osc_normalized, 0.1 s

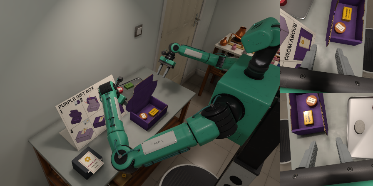R 599 -207 220, 0 57 -82, 100 0 0, 40. L 606 196 223, 1 -59 -81, -100 0 -1, 40. Base. Camera 16 889 1082, 43 -63 -65, -78 -62 9

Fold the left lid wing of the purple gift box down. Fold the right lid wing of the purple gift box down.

[0.003, 0.053, -0.071, 0.000, 0.000, 0.000, 0.26, -0.004, -0.048, -0.078, 0.000, 0.000, 0.000, 0.27, 0.000, 0.000, 0.000]
